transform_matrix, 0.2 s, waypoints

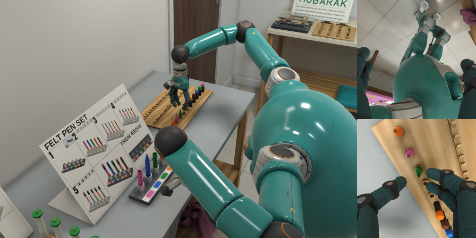R 490 -304 85, -1 1 -100, 84 -54 -1, 28, tips 0 -23 145, 12 22 147, -12 22 147. L 248 320 210, -34 -24 -91, 60 -80 -1, 126, tips 0 75 145, 12 -74 147, -12 -74 147. Base. Camera 152 947 888, 22 -80 -56, -96 -27 0
right matrix: 0.540 0.842 -0.009 0.490 0.842 -0.540 0.009 -0.304 0.002 -0.013 -1.000 0.085; gripper: 0.028; thumb: 0.000 -0.023 0.145; index: 0.012 0.022 0.147; middle: -0.012 0.022 0.147
left matrix: 0.727 0.598 -0.338 0.248 0.548 -0.801 -0.240 0.320 -0.415 -0.011 -0.910 0.210; gripper: 0.126; thumb: 0.000 0.075 0.145; index: 0.012 -0.074 0.147; middle: -0.012 -0.074 0.147
base: 0.000 0.000 0.000

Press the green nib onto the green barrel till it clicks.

right matrix: 0.540 0.841 -0.008 0.490 0.841 -0.540 0.007 -0.304 0.001 -0.011 -1.000 0.084; index: 0.012 0.023 0.146
left matrix: 0.727 0.598 -0.339 0.248 0.548 -0.802 -0.240 0.320 -0.415 -0.011 -0.910 0.210
